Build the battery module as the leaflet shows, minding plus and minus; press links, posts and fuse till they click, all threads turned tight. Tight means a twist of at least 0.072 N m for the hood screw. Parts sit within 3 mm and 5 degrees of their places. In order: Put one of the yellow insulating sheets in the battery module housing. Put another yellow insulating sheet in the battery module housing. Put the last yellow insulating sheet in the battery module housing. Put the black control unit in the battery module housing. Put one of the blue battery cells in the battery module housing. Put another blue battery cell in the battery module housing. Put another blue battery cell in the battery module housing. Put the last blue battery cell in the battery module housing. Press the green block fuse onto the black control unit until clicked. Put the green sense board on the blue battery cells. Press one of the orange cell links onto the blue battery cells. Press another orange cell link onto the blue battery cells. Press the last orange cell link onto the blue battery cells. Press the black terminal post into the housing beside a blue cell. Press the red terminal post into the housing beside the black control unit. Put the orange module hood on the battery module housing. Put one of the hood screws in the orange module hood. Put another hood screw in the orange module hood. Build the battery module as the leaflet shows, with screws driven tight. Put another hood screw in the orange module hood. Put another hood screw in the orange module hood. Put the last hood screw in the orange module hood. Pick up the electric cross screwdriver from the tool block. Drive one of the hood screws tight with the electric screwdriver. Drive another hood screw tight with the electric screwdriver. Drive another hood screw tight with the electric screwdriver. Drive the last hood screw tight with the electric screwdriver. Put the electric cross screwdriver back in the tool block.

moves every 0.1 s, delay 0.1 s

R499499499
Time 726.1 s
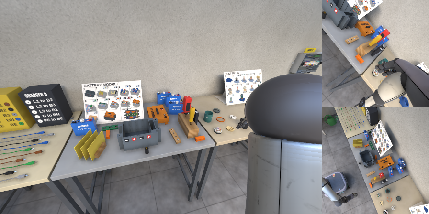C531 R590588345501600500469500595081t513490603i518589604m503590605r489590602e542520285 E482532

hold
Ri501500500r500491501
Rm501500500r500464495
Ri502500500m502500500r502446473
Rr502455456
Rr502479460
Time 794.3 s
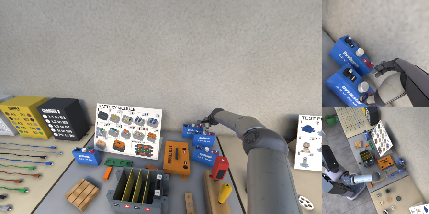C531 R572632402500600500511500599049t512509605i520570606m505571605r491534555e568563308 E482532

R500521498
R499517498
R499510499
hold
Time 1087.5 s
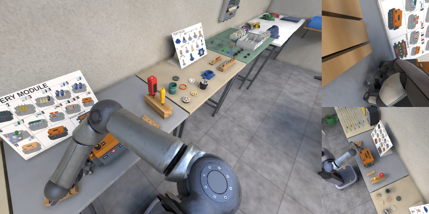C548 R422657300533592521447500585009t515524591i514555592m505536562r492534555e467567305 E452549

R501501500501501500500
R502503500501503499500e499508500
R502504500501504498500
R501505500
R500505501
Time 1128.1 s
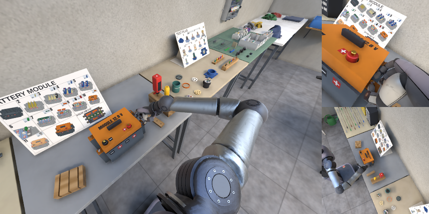C548 R475635347468591474425493565008t515525591i515554592m506537562r492534555e574579316 E452549

R500502499
hold
R499501499
R499501499
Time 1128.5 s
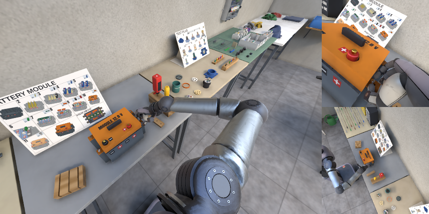C548 R475635347468591474425493565008t515525591i515554592m506537562r492534555e574579316 E452549

R499502499
hold
R499499499
hold
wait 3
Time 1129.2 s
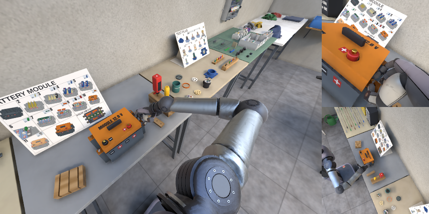C548 R475635346468591474425493565008t515525591i515554592m506537562r492534555e574579316 E452549

hold
R499500500
R498500500t500505500i501495500
hold
Rt500505500i501494500
Ri500494500
Rt500499499i500498498
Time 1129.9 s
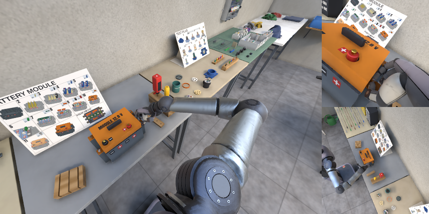C548 R475635347468591474425493565002t515529591i515550593m506537562r492534555e574579316 E452549

Rt500501498i501496497m500500498r500500498
Rt500502498m500500497
Rt500504498i501496498r500500497
Rm500500497
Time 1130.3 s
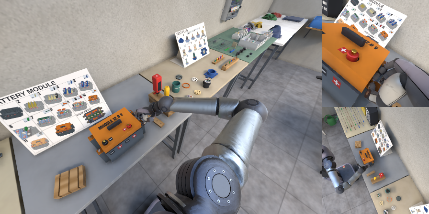C548 R475635347468591474425493565003t515528590i516549592m506537560r492534554e574579316 E452549

Rr500500498
Rm500500497r500500498
hold
Rm500500497r500500498
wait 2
Rr500501499
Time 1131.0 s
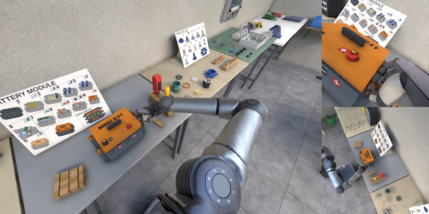C548 R475635347468591474425493565003t515528590i516549592m506537555r492534550e574579316 E452549

R500499499
R500498500
hold
R499497500
R499496499
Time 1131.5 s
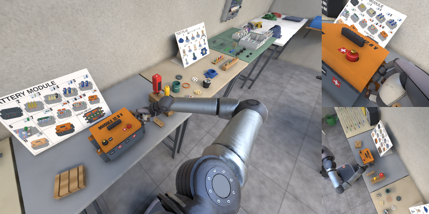C548 R475635347468591474425493565003t515528590i516549592m506537554r492535549e574579316 E452549

hold
hold
hold
hold
R500492500
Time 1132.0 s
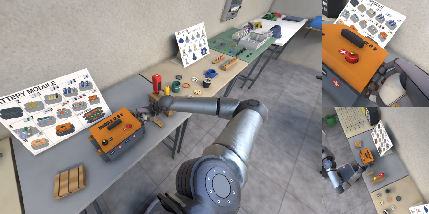C548 R475634347468591474425493565003t515528590i516549592m506537554r492535549e574579316 E452549

R500484500
R501477500
R500477500
R499480500500505498500
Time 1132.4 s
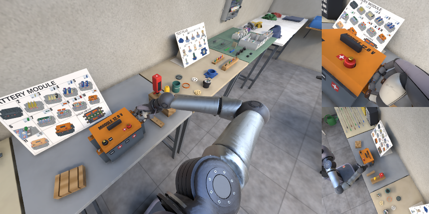C548 R475629347468591474425493565003t515528590i516549592m506537554r492535549e575579315 E452549

R497485500500511496500
R495490499501519494500
R494495499501523493500
R493498499502526493500
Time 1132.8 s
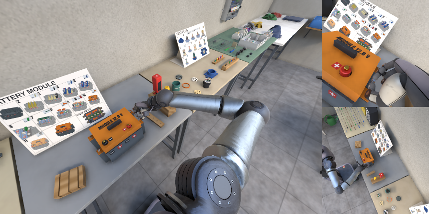C548 R475624347470593478434496575003t515528590i516549592m506537554r492535549e575579315 E452549

R493499499502528494500
R493499499502528495500
R493498499502528496500
R493499499502528497500
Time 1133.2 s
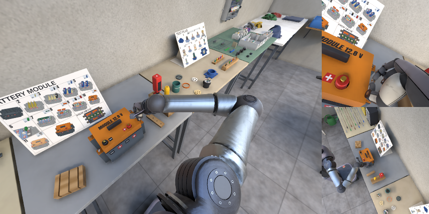C548 R473624348471595490460498592003t515528590i516549592m506537554r492535549e571577319 E452549

R493499499502529498500
R493499499502529498500
R493499499502529499500
R493499499502528499500
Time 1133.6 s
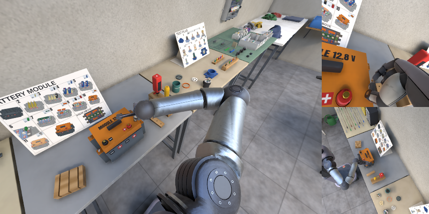C548 R471624348472596500488497599003t515528590i516549592m506537554r492535549e561572326 E452549

R494500499503528500500
R494500499503528501500
R494500499503528502500
R493499499503528503500
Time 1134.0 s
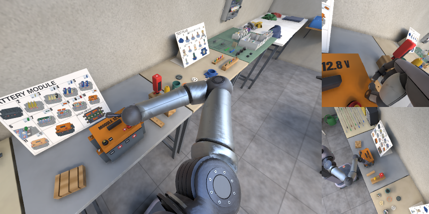C548 R469624348474596512521494598003t515528590i516549592m506537554r492535549e549567332 E452549

R493499498503528503500e462496508
R493499498503528504500e464500506
R493500498503526505500
R495504499503521504500
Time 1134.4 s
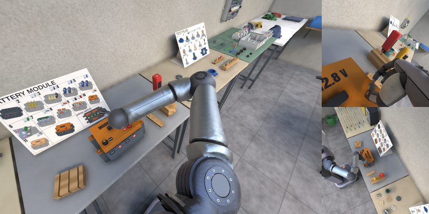C548 R467624348476594524555492583003t515528590i516549592m506537554r492535549e536565335 E452549

R497507499502515503500
R498506499501508502500
hold
hold
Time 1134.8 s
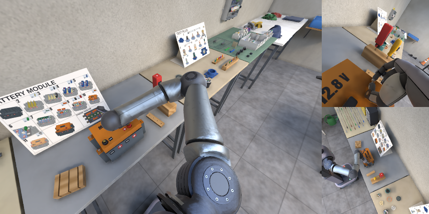C548 R466625349478593530568493573003t515528590i516549592m506537554r492535549e529566336 E452549

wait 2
R500500498500501500500
hold
R500501498
R500502499
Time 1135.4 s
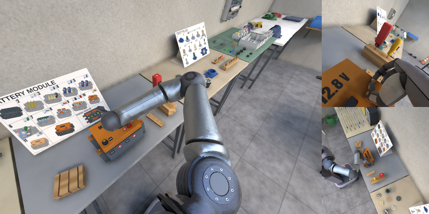C548 R466626348477592531569493572003t515528590i516549592m506537554r492535549e528566336 E452549

R500502499
R500502499
hold
R500501499t501505498r500501499
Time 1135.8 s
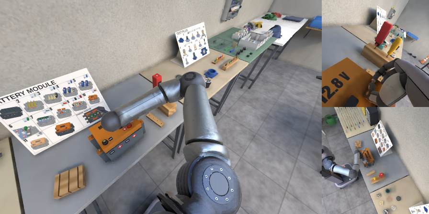C548 R466626348477593531569493572003t515528590i516549592m506537554r492535549e528566336 E452549

R500501499
R500502499
R500499499
hold
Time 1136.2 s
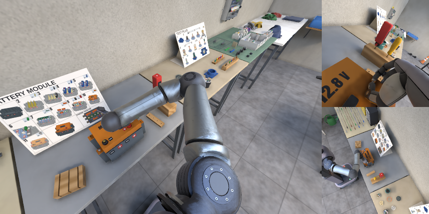C548 R466627349477592531569493572003t515528590i516549592m506537554r492536548e528566336 E452549

hold
hold
hold
hold
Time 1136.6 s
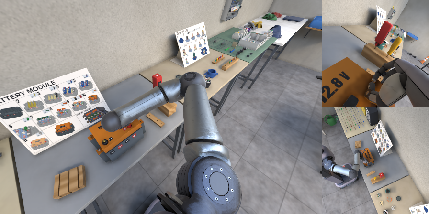C548 R466626348477593531569493572002t515528590i516549592m506537554r492536548e528566336 E452549

R499500499
R499501499t501503499i500497499
Rt500501500i500499500
Rt500499500i500501500
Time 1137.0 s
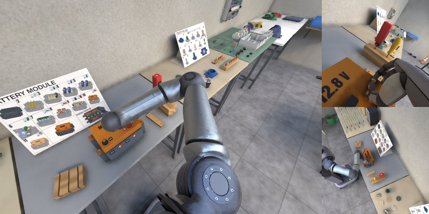C548 R466626348477592531569493572003t515528590i516549592m506537554r492536548e528566336 E452549

Rt500498500i500502500
Rt500496500i500504500
hold
Rt500496501
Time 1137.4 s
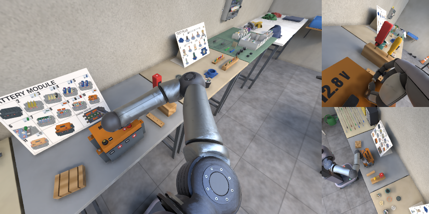C548 R466627348477592531569493572005t516527589i516552592m506537554r492536548e528566336 E452549

Rt499496501
hold
hold
Rt499497501
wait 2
R500498499t499498502
R500496499
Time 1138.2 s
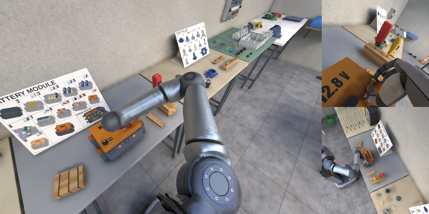C548 R466627348477592530569493572009t516523590i516553592m506537554r492536548e528566336 E452549

R500493499
R499490499
R499488499t500502499i500501499m500500504r500499503
R499488499i499501500m500500505r500498505
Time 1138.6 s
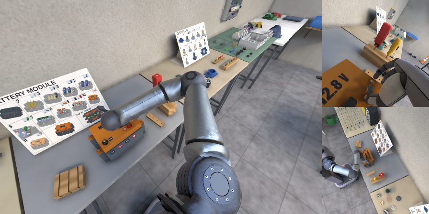C548 R466624348477592531569493572011t515522591i516553592m506537554r492536548e528565335 E452549

R500491499i499501500m500499506r500498505
Rm499500504r500499504
Rt500501500m499500503r500500503
hold
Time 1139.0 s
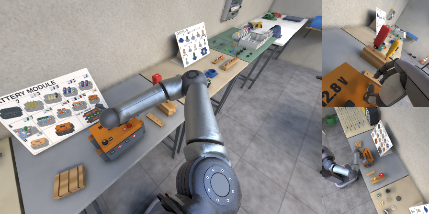C548 R466622348477593530569493572009t515524590i515554592m505536561r492534554e529564335 E452549

Rm500500501
hold
R500499499499497501500
R500498500496491502500
R502498502493482503500
R503498503490475506500
